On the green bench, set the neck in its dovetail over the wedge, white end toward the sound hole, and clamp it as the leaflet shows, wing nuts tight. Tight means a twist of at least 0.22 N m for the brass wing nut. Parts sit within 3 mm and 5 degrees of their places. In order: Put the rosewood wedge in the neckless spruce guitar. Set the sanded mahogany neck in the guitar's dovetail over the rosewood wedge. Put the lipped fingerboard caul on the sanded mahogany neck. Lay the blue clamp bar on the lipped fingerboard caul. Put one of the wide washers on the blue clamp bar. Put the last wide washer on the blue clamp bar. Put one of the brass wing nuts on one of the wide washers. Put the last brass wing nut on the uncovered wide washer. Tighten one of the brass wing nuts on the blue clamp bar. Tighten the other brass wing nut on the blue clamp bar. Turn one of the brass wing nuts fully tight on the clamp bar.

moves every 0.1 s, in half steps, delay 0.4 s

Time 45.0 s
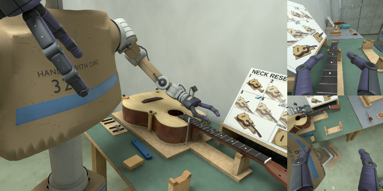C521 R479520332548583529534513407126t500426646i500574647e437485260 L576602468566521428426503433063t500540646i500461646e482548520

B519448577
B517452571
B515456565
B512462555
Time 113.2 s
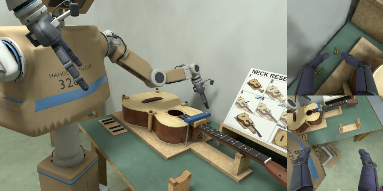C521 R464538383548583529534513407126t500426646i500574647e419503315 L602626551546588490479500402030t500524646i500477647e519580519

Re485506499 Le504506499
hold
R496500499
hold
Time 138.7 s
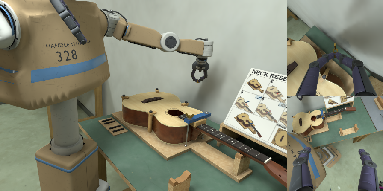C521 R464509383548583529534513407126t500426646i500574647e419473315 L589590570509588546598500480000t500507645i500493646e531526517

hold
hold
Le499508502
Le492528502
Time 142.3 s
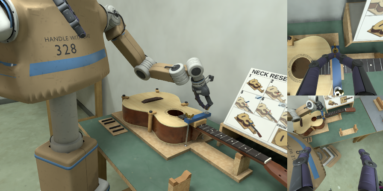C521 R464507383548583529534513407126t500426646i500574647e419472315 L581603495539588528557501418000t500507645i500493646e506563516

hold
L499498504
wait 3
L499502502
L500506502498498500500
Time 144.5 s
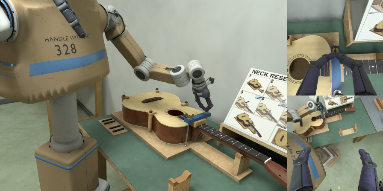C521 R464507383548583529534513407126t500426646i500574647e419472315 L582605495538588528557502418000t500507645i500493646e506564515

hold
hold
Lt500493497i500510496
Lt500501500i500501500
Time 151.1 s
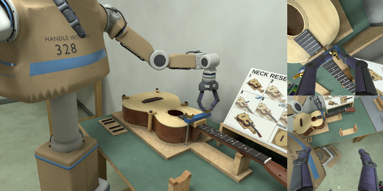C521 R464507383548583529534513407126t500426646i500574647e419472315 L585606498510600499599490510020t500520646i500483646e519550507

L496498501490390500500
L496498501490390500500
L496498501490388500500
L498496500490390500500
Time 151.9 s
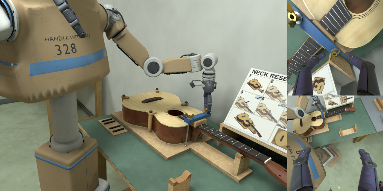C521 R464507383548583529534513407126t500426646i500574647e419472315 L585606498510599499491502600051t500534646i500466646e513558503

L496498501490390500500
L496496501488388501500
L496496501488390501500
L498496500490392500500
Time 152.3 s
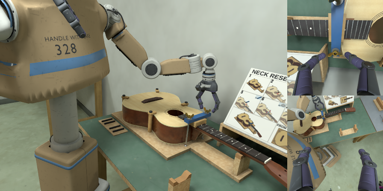C521 R464507383548583529534513407126t500426646i500574647e419472315 L585606498511599499422509562051t500534646i500466646e512559503

L498498500490390500500
L498498500488390501500
L496496501488388501500
L496496501488388501500
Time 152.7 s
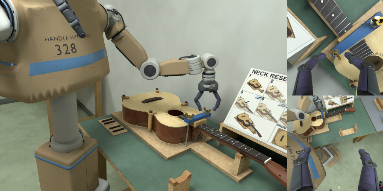C521 R464507383548583529534513407126t500426646i500574647e419472315 L585606497511599499401511487051t500534646i500466646e512559502

L497498503490390500500
L499498502490390502500
L498496500488388501500
L498496500488390501500
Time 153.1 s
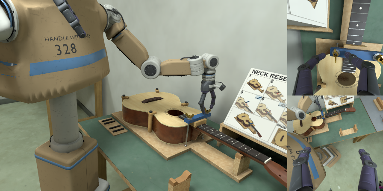C521 R464507383548583529534513407126t500426646i500574647e419472315 L585606497511599499441506420051t500534646i500466646e514557502

L496496501490388500500
L496496501490388502500
L496496499490390502500
L496496501488390503500e517470476
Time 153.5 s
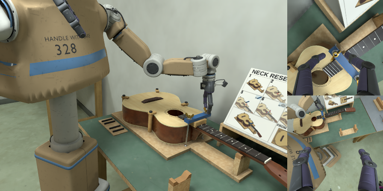C521 R464507383548583529534513407126t500426646i500574647e419472315 L585606497511599499516497401051t500534646i500466646e517553499

L496496501488390501500e507486488
L496496501490390500500e504494493
L496496501490396502500e501498498
L496496501494436501500
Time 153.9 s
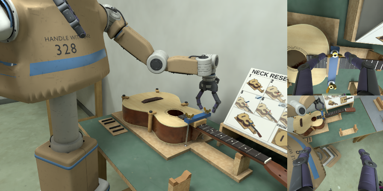C521 R464507383548583529534513407126t500426646i500574647e419472315 L585606497510599499582491444051t500534646i500466646e521547495

L497496503498474500500
hold
L496496501
L496496501500502500500t500494500i500506500
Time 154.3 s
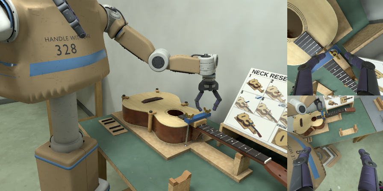C521 R464507383548583529534513407126t500426646i500574647e419472315 L585606497510600499598490515051t500534646i500466646e521547495

L496496501500510500500t500488500i500512500
L494496501502524500500t500488500i500512500
L494496501506558499500t500489500i500512500
L497496503510590498500t500497499i500505499
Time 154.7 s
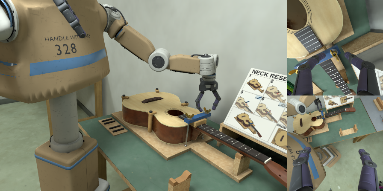C521 R464507383548583529534513407126t500426646i500574647e419472315 L585606497510600500598491519051t500534646i500466646e521547494

L497498503510608500500t500488496i500518494
L497498503510608500500t500497499i500504499
L496496501510608498500t500489496i500516494
L496496501510610498500t500484493i500523489
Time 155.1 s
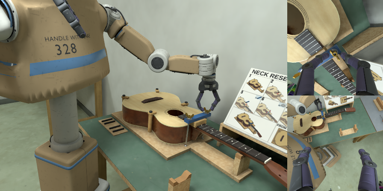C521 R464507383548583529534513407126t500426646i500574647e419472315 L585606497510600500599490490024t500520646i500479647e519550497

L496496501510608498500i500524488
L498496500510610500500t500490497i500516493
L500496498510608498500t500512506i500490505
L500496498510608498500
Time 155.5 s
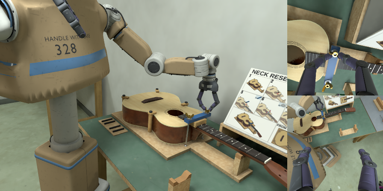C521 R464507383548583529534513407126t500426646i500574647e419472315 L585606497510600500563494422010t500514644i500488644e516555500

L498498499510610498500t500513505i500491504
L493502497510608500500t500513504i500493502
L491502498510608500500t500513505
L489502498513608501500t500515505
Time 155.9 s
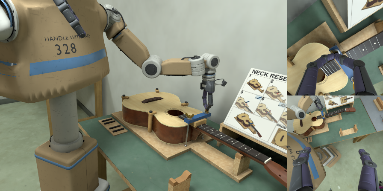C521 R464507383548583529534513407126t500426646i500574647e419472315 L585605498510599500488501401000t500506642i500491644e513557502

L489504498513610501500t500516505
L488504501511612502500t500517505i500501500
L486504503511610502500t500518505
L487506505511608502500t500519506
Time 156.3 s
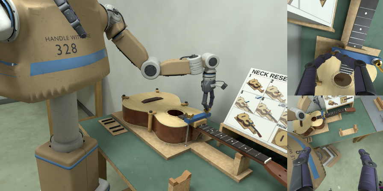C521 R465508383548583529534513407126t500426646i500574647e419472315 L586605498512599500422509438011t500510643i500482647e512559503

L490506509511608502500t500520506
L490506510513610501500t500521506
L493506512513610501500t500522506
L493506514513610503500t500523505
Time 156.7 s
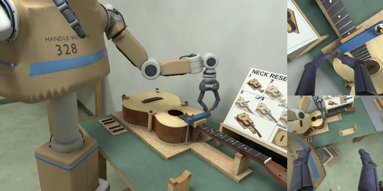C521 R464508382548583529534513407126t500426646i500574647e419472315 L586605496512599500402512513013t500511644i500482647e512559502

L499500504511608502500t500496499
L498498499510608500500t500487497i500504499
L495498497512612499500t500486497e525474513
L494496499512612499500t500491498i500505499
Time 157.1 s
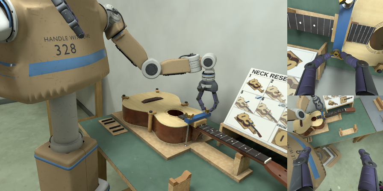C521 R464507383548583529534513407126t500426646i500574647e419472315 L585606498511599499441507580033t500531650i500481647e513558503

L496496501510610500500i500504499
L496496501511610502500t500496499
L496496501512608499500i500503499
L497496503512610499500t500497499
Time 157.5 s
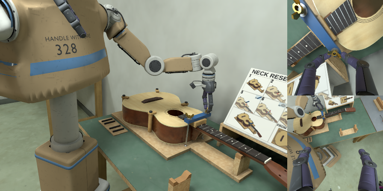C521 R464508383548583529534513407126t500426646i500574647e419472315 L585606498511599500515499599022t500521647i500482647e517554505

L497496503510610500500e511482512
L497496503511610502500t500498499i500503499e503494503
L496496501510610500500t500500499e500498500
L496496501510596498500t500501500e500502498
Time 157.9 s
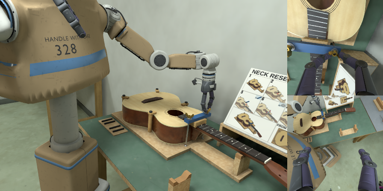C521 R464507383548583529534513407126t500426646i500574647e419472315 L585606497511599500581492559018t500518646i500483647e522547510

L496496501502520500500
L496496501494446499500
L496496501494440499500i500502499
Li500500499
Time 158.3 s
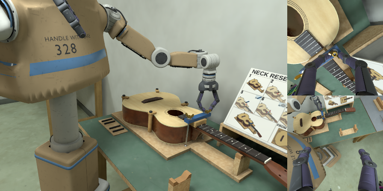C521 R464507383548583529534513407126t500426646i500574647e419472315 L585606498510600499598490484016t500517646i500484647e522547510

Li500498500
Li500498501
hold
Li500499501
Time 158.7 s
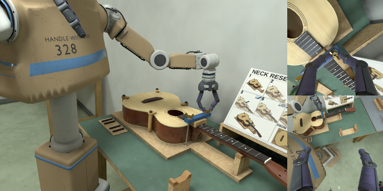C521 R464507383548583529534513407126t500426646i500574647e419472315 L585606498510599499599490505015t500517646i500486646e520550508

hold
L494496499
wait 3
L498494500496456501500t500512500i500488500
L498494500490410500500t500517500i500483500
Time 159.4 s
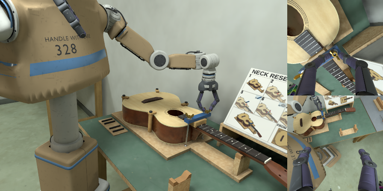C521 R464507383548583529534513407126t500426646i500574647e419472315 L585606498510599499599490505017t500517646i500483647e520550508

L496494499488388501500
L494496499490390500500
L496496501490390500500
L496496501490388500500i500499500
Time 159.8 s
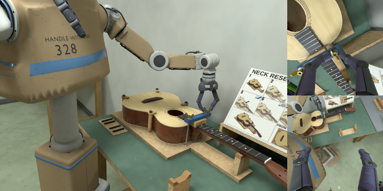C521 R464507383548583529534513407126t500426646i500574647e419472315 L585606498510600499593491535034t500526646i500475647e519552506

L498496500490390500500
L498498500488388501500
L498498500487390499500
L496498501489388498500
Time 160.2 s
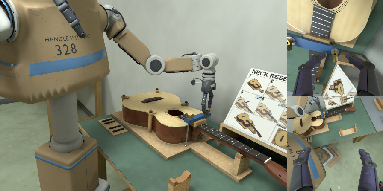C521 R464507383548583529534513407126t500426646i500574647e419472315 L585605498510600499540497591051t500534646i500466647e515556503

L496498501490390500500
L498496500490390500500
L498496500488390501500
L496496501488392501500
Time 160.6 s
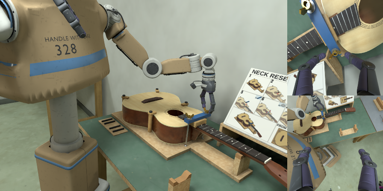C521 R464507383548583529534513407126t500426646i500574647e419472315 L585606497511599499462505592051t500534646i500467647e512559503

L496498501488390501500
L499498502490390500500
L499498502490390500500
L498496500490390500500
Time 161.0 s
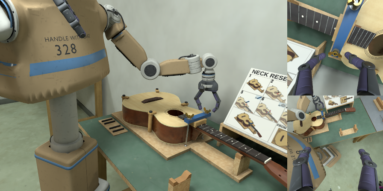C521 R464507383548583529534513407126t500426646i500574647e419472315 L585605497511599499407510537051t500534646i500467647e511560502

L496496501488390501500
L496496501488388501500
L498496500490390500500
L498496500490390500500
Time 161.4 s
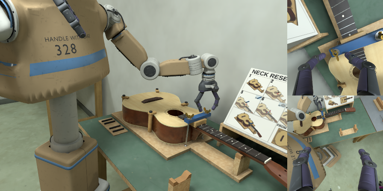C521 R464507383548583529534513407126t500426646i500574647e419472315 L585606497511599499409509459051t500534646i500467647e512559502

L498498500490390500500
L496498501488390501500e521474483
L496496501488392501500
L496496501490390500500
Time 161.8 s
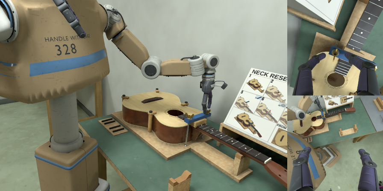C521 R464507383548583529534513407126t500426646i500574647e419472315 L585606497511599500467503406051t500534646i500467647e514557502

L498496500490390502500
L498496500488390503500
L496496501488388503500e515474478
L494496501490390502500e506488490
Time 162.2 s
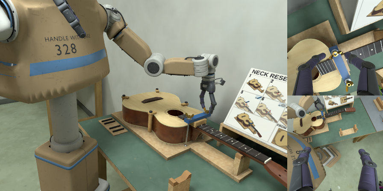C521 R464507383548583529534513407126t500426646i500574647e419472315 L585606497511599499544494411051t500534646i500467647e518552499

L494496501490392500500e501496496
L496496501490398500500e500500498
L496498501492432502500
L496496501498472500500
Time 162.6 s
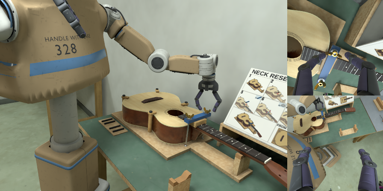C521 R464507383548583529534513407126t500426646i500574647e419472315 L585606497510600499595490471051t500534646i500467647e520548495

hold
L496496501
L496498501500502500500t500494500i500506500
L497498503500510500500t500488500i500512500
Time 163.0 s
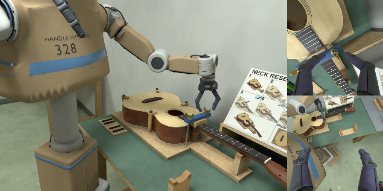C521 R464507383548583529534513407126t500426646i500574647e419472315 L585606497510600499598490520051t500534646i500467647e520548495

L497500503502526500500t500488500i500512500
L497498503506558499500t500488500i500512500
L496498501510590500500t500494498i500510497
L496496501510604500500t500496500i500505500
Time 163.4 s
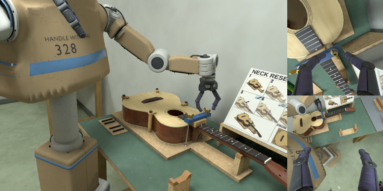C521 R464507383548583529534513407126t500426646i500574647e419472315 L585606497510600499598490517042t500529646i500471647e520548495

L496496501510610500500t500493498i500511496
L496496501510608498500t500485494i500521491
L496498501510610498500t500481492i500526487
L497496503510610498500t500488495i500515494
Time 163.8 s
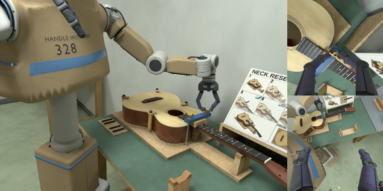C521 R464507383548583529534513407126t500426646i500574647e419472315 L585606497510600500592491461019t500519645i500483646e518552498

L498496499510608498500t500498500i500509497
L498496499510608500500t500502502i500504499
L496496499510608500500t500504502i500501500
L496498499510610500500t500505502i500499500
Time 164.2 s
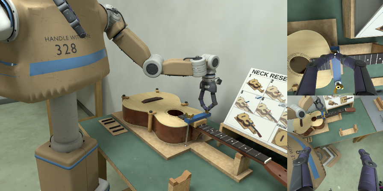C521 R464507383548583529534513407126t500426646i500574647e419472315 L585606498510599500537496407000t500507641i500491643e514556501

L494500499510610500500t500506502i500496501
L494500499510612500500t500507503i500495502
L494500499510608500500i500495502
L492500500510610500500t500507503
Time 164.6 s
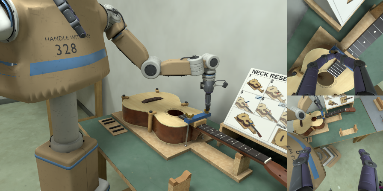C521 R464507383548583529534513407126t500426646i500574647e419472315 L585606498510599500461504408000t500508642i500492644e513558502

L492500502510608500500t500507503i500497501
L493502504510610500500t500506503i500500501
L495502503510608500500
L497500503510610500500i500501500
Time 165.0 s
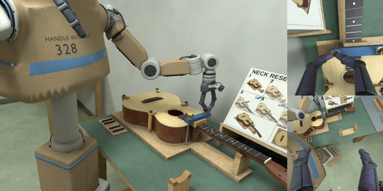C521 R464507383548583529534513407126t500426646i500574647e419472315 L585606497511599500407510464006t500509643i500487646e512559503

L498498500512610499500
L498498500512608499500
L498498500510608500500
L498498500510608500500i500501500e523478509
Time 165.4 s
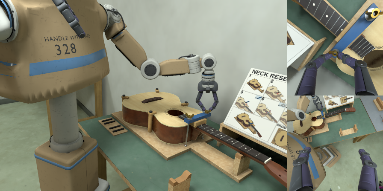C521 R464507383548583529534513407126t500426646i500574647e419472315 L585606498511599499410510542014t500515646i500485647e512559503

L496498501510610500500
L496496501510608500500
L496496501512610499500
L496498501512612499500
